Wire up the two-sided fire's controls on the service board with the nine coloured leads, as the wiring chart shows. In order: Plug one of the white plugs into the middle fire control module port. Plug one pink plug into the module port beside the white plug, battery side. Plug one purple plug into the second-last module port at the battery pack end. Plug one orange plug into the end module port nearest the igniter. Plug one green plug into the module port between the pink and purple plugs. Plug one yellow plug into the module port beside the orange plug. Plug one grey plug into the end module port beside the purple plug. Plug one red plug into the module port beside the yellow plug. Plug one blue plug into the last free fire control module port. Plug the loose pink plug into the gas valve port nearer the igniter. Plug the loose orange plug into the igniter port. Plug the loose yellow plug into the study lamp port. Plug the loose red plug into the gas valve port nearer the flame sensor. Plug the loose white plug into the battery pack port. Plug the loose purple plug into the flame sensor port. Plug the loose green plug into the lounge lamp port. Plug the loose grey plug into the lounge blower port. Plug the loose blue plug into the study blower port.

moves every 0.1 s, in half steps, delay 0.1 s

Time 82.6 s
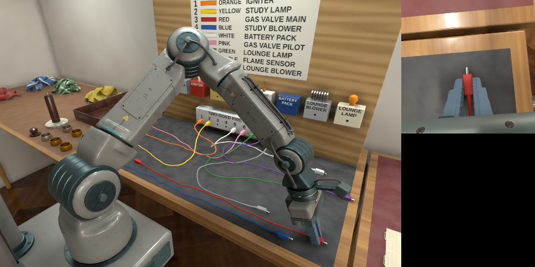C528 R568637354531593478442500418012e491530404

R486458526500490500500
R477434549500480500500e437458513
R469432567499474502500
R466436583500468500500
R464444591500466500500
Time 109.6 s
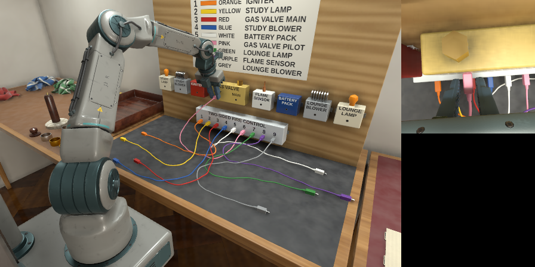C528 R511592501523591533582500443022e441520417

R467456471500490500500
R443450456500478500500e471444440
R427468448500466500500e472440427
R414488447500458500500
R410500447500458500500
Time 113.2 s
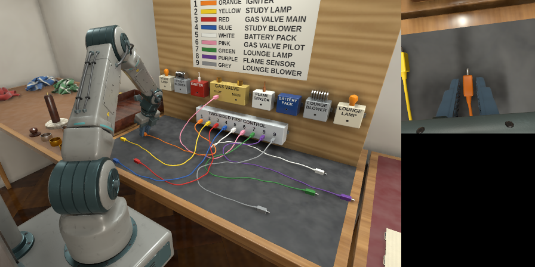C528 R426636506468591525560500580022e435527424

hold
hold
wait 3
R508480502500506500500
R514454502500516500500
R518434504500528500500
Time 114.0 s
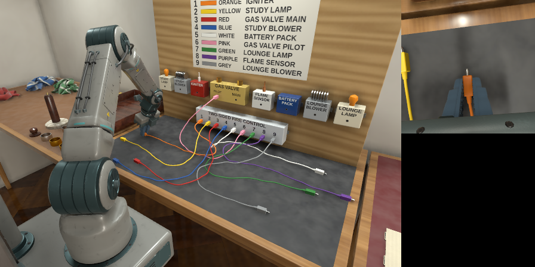C528 R427636506468591525561500579012e435526424

R521432503500536500500e471464467
R524436505500540500500
R529436505501540498500
R531436504501540498500
R533438504500540500500
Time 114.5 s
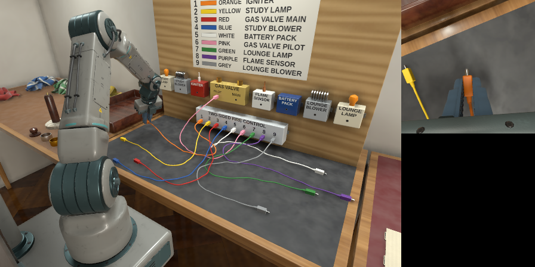C528 R432619507476591534582500557012e430518415

R538440504500542500500
R542444504500542500500
R544446501500540500500
R549450499500540500500
R554454497500540500500
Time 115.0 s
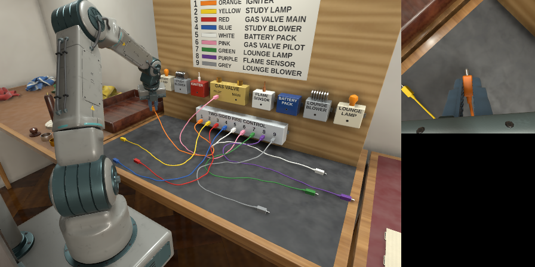C528 R442605508489591540597500525012e425512409

R558460494498540499500
R561464491499542497500
R562468489501542498500e482502496
R565474488500542500500e486504502
R569480490500540500500e489508508
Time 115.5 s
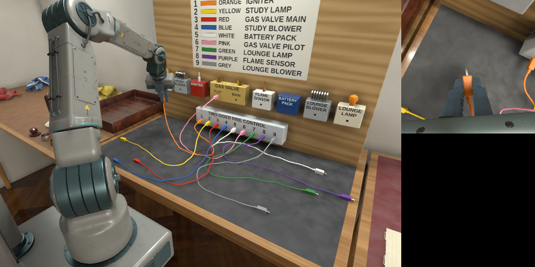C528 R457594506504591541599500489012e422511406

R570484497500540500500
R571488504501540498500
R571494513500542500500
R568500520500540500500
R561506526500528500500
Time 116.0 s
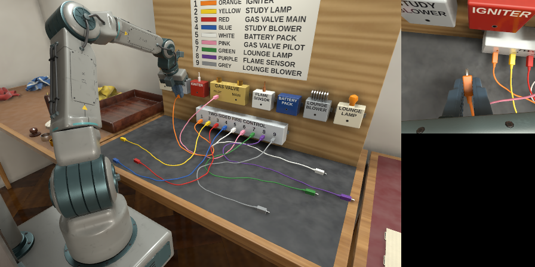C528 R474590506518591537589500455012e421515411

R551508528501516498500
R533506520
R511502510500502500500
hold
hold
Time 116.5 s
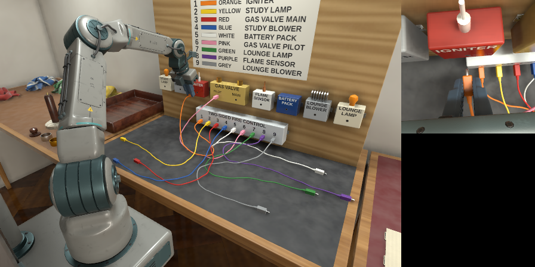C528 R485592512523591533582500443012e425522419

hold
hold
R510500507
R519500516
R522500519
R518500519
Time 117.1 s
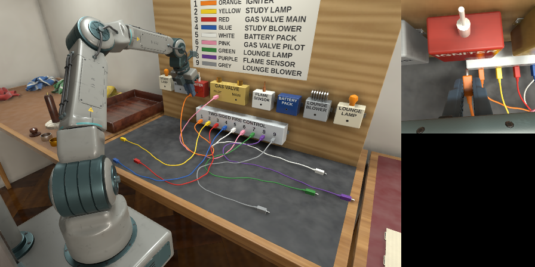C528 R486592513523591533582500443012e426524421

R514498518
R515500520
R516500523
R519500526
R515500520
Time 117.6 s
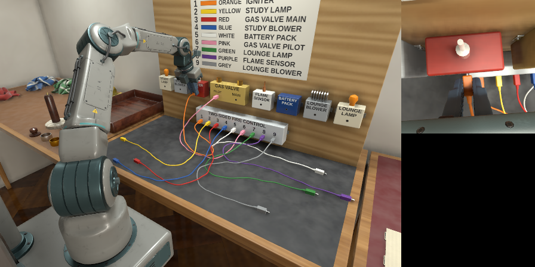C528 R489592517523592532582500443012e430528425

hold
R514500522
R515500520506500496500
hold
hold
R507500508
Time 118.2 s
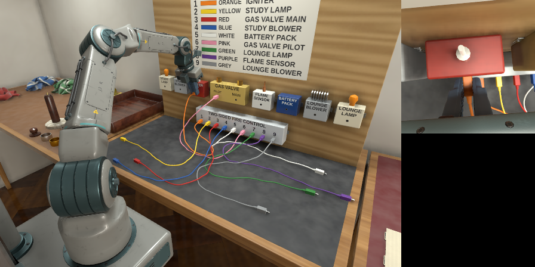C528 R489592517522593531582500443012e431529425

R501500498e481488489
R498500495
R497500496
hold
hold
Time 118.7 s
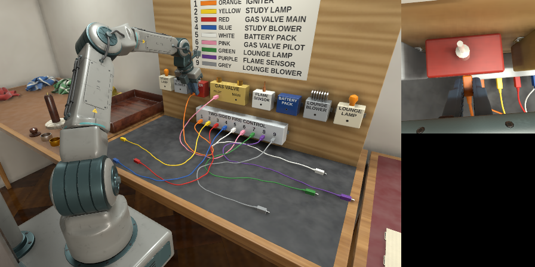C528 R489592517523591534582500443012e429527424

R500498496498500499510
R499498497
hold
R498500499
hold
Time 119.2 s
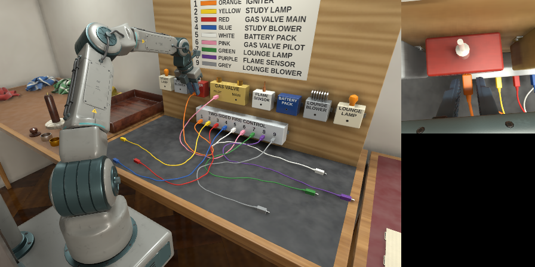C528 R489592517524591533582500443022e428527424

R501500498
hold
hold
R487476485502496501500
R471456471502490501500
R453450458503478499500
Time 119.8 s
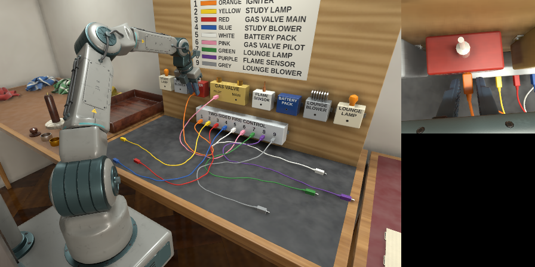C528 R488591516523591533582500443022e428526423

R441468452504466497500
R432484451504460497500
R428494447504458500500
R425506452504460500500e495450429
R424514456504460500500
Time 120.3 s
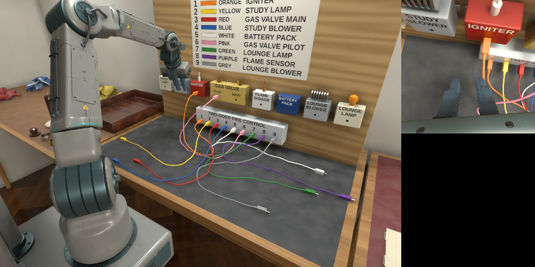C528 R473583504514590542595500468022e424510405

R420522463503460499500
R421528470504458500500
R420536478504458500500
R419540484504458500500
R420544491504460502500
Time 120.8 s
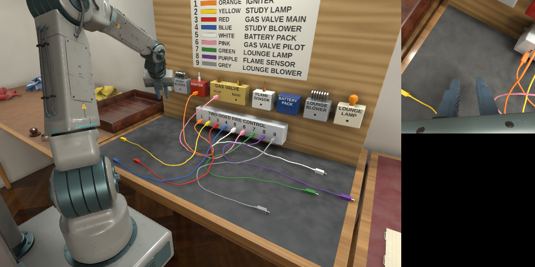C528 R454589495498587548600500503022e426502392

R422546497505460503500
R425548500505460503500
R426550503505458503500e510514527
R425552505505458503500
R425554505505458503500
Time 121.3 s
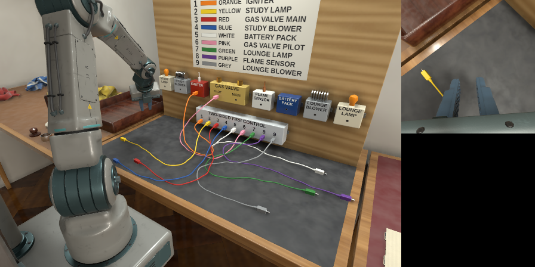C528 R434601494480585548593500538022e430502394

R430556503505458504500
R432558499503458504500
R433560497503460504500
R434560496505460504500
R442560493505460504500
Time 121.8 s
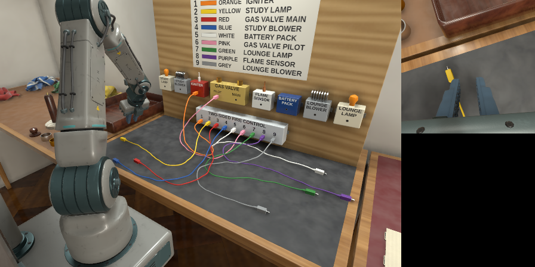C528 R416615494462583541573500568022e433509404

R449556492503464504500e505536546
R466536493501476503500e499524530
Re499510513
hold
hold
